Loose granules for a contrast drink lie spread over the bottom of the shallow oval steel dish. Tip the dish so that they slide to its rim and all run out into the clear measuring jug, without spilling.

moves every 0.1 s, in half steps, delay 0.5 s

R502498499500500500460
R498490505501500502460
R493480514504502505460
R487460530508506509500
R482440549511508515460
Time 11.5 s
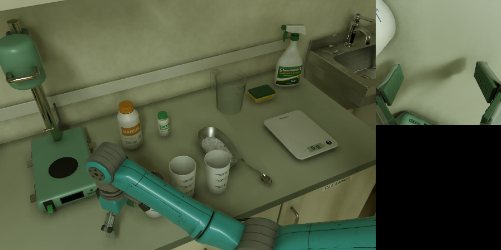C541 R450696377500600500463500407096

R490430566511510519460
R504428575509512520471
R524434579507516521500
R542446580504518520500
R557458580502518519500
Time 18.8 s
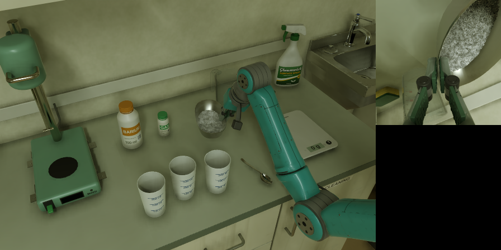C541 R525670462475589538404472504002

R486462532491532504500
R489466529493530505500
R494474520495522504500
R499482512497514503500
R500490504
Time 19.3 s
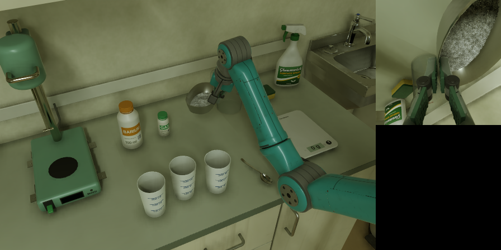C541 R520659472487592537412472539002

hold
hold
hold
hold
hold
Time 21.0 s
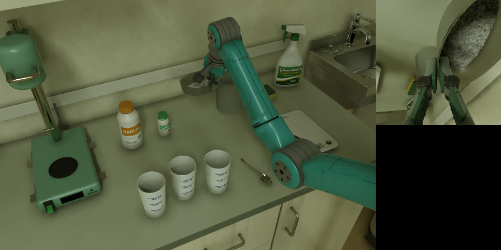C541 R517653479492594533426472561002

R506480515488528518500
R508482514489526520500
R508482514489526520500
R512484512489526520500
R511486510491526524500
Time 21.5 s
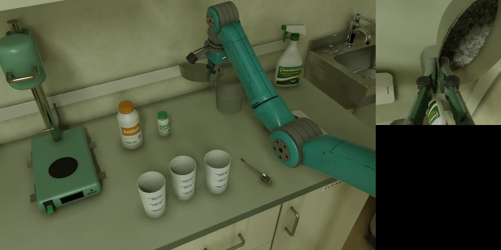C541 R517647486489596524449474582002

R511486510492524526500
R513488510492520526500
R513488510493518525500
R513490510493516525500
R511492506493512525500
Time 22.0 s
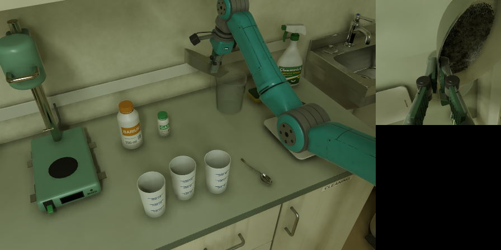C541 R519643490476596517477477595002

R511492506495510524500
R511490506497510523500
R515490504497508523500
R514490503497508523500
R515490504497508523500
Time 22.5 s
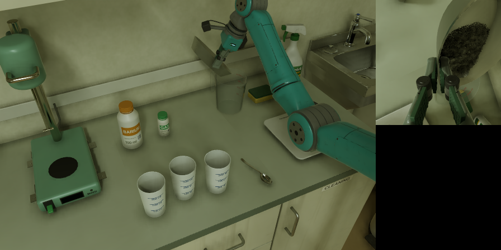C541 R522641493457589516500483598002

R516490502497506523500
R516490502497506523500
R516490502499504522500
R518492501499504522500
R520490500497504523500
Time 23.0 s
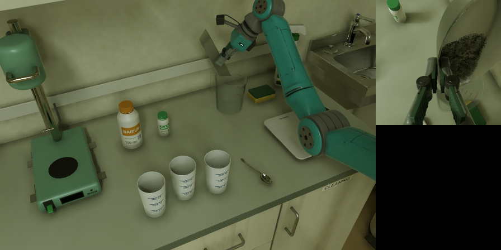C541 R525640495440578517512488599002

R519492498497504523500
R520492500500504524500
R520492500500502524500
R520494500500502524500
R519494498499502522500
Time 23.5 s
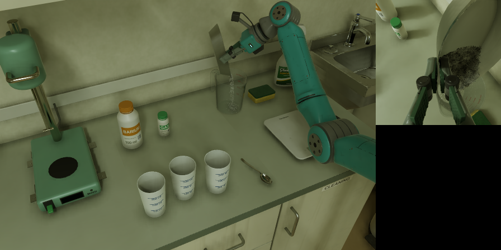C541 R529638497426565518518493598002

R516496497498502521500
R514496498498500516500
R510498498500500511500
hold
hold
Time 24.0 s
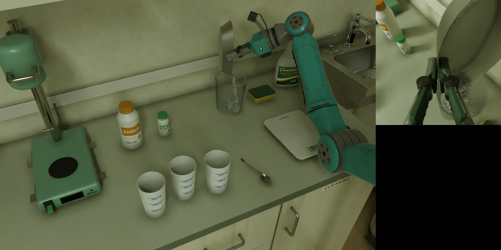C541 R535637497413546519522500598002

hold
hold
hold
hold
hold
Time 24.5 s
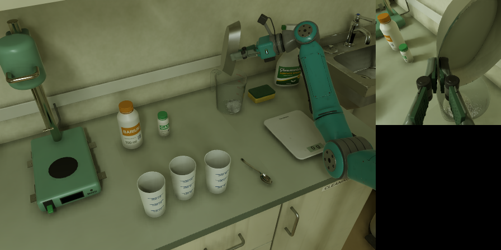C541 R537637497409536520522503597002

R500494496
hold
R501496497
hold
R501496497502498499500
R498496496500496496500
R492496497501490488500
R488498497504484479500
R485498496504482474500
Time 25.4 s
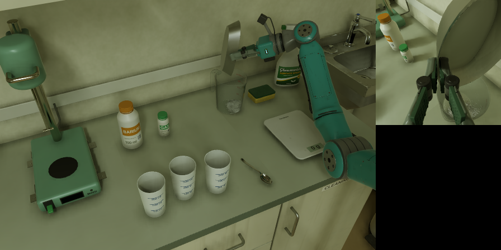C541 R537637497409537520522503597002

R482498495505480472500
R482500493507478471500
R479500492509478470500
R479502492511480471500
R479502492511480471500
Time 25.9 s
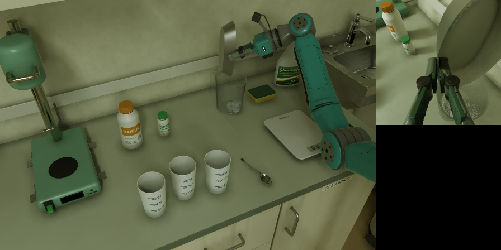C541 R535637497412547512513500599002

R478502490512478473500
R478502490514478472500
R479504487515480474500
R478506485515480474500
R479508487517478475500
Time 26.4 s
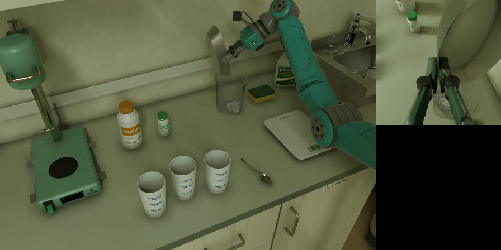C541 R528639496430571499489491599002

R478508485518478477500
R482508484518478477500
R483508481520478476500
R485510480521478478500
R486514478520478480500
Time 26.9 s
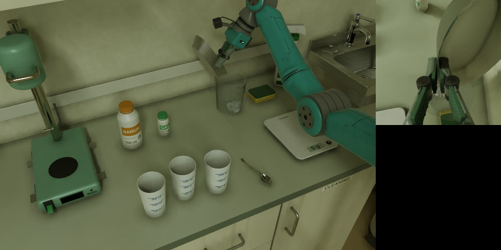C541 R522642493451587497465483592002

R488516477521476482500
R490516476521474482500
R493518475521474484500
R497518473522474486500
R500520470520474487500
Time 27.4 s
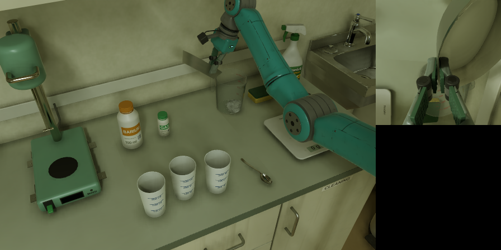C541 R517646489470595506442477579002

R503522468519472489500
R506526464520470491500
R511528465520470491500
R514530463519470494500
R515532460518470496500
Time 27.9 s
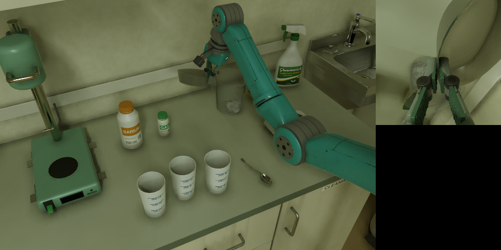C541 R515652482481596520422473556002

R519534459516468497500
R522536460516466497500
R526540460514466498500
R527544457513468501500
R529548457512466501500
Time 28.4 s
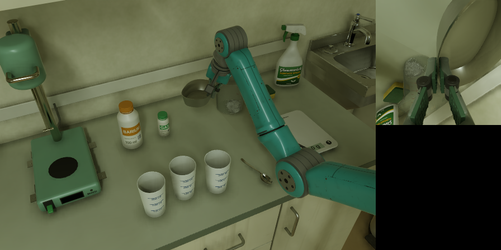C541 R518661472480592533408471525002

R531554456510466502500
R532560458510466502500
R531568460508468503500
R527568466505474502500
R518556477503484501500
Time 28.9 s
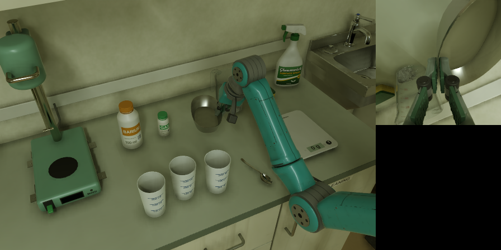C541 R525673461469588537405471490002

R510540487501492502500
R505522496
R502510499
R502502499500500500500
R501498497
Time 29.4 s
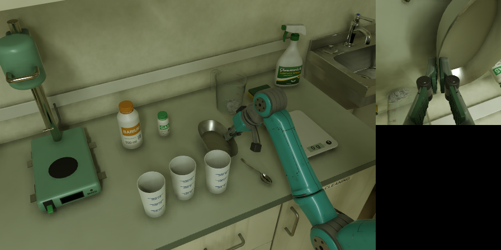C541 R532691451459585533412471463002

hold
hold
R502498499500500500524
hold
hold
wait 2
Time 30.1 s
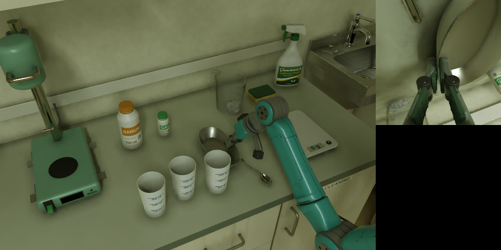C541 R532695451458585533412471462002

hold
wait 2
R503492497
R506486493
R514472487
R522456481
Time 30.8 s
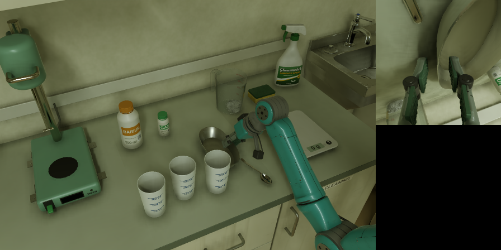C541 R532695451458585533412471462030

R528444479500500500540
R531436476500500500540
R531436476500500500540
R530440478500500500540
R525452482500500500540
R516468486501500502532
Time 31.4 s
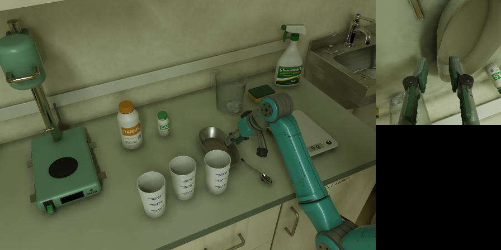C541 R536688448458584533412471462030

R509482492
hold
R502496499
hold
hold
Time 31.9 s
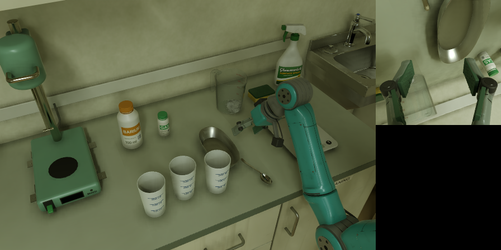C541 R543673442458584534412471462070

hold
hold
hold
hold
R502498499
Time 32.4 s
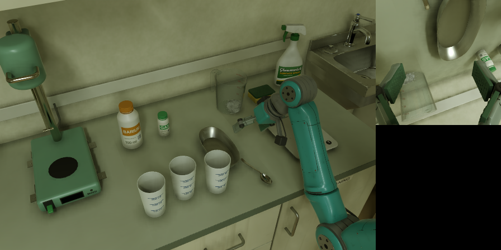C541 R544672442457584534412470462096

hold
hold
hold
hold
hold
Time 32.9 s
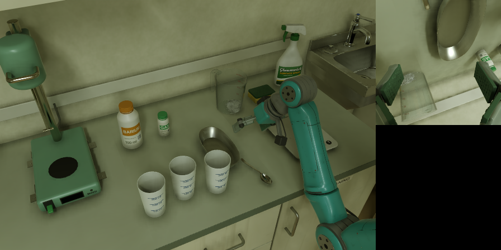C541 R544672442457584534412470462096

hold
hold
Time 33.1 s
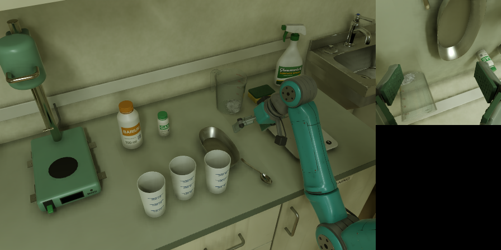C541 R544672442457584534412470462096

hold
R502496499
done
